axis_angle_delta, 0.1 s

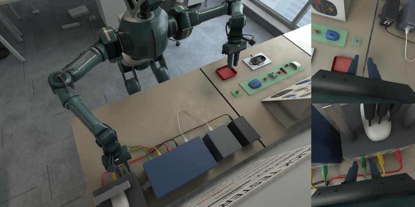R 628 -387 48, 53 0 -85, 0 -100 0, 32. L 414 330 183, 43 0 -90, 0 -100 0, 27. Base. Camera 767 -296 813, -44 21 -87, 44 90 0

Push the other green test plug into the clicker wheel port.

right position: -0.9 0.0 1.3
left position: 0.0 0.0 0.0
